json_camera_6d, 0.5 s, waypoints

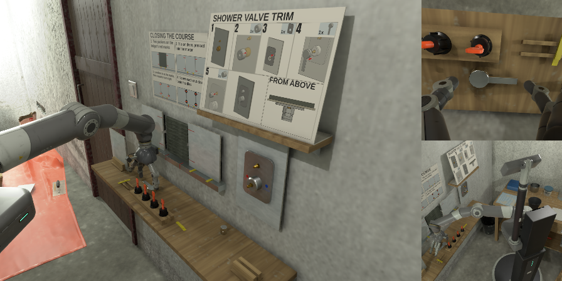R -306 190 1395, 0 93 36, -65 -28 70, 124, tips 0 -75 176, 30 125 157, 0 72 178, -30 125 157. Base. Camera 749, 0 -93 -37
{"arm": {"position": [-0.306, 0.190, 1.395], "rotation": [-0.757, 0.236, -0.610, -0.654, -0.278, 0.704], "gripper": 0.124, "thumb": [0.000, -0.075, 0.176], "index": [0.030, 0.125, 0.157], "middle": [0.000, 0.072, 0.178], "ring": [-0.030, 0.125, 0.157]}, "base": [0.000, 0.000, 0.000]}

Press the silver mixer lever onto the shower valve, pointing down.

{"arm": {"position": [-0.305, 0.214, 1.410], "rotation": [-0.762, 0.242, -0.600, -0.647, -0.280, 0.709], "gripper": 0.124, "thumb": [0.000, -0.075, 0.176], "index": [0.030, 0.125, 0.157], "middle": [0.000, 0.073, 0.178], "ring": [-0.030, 0.125, 0.157]}, "base": [0.000, 0.000, 0.000]}
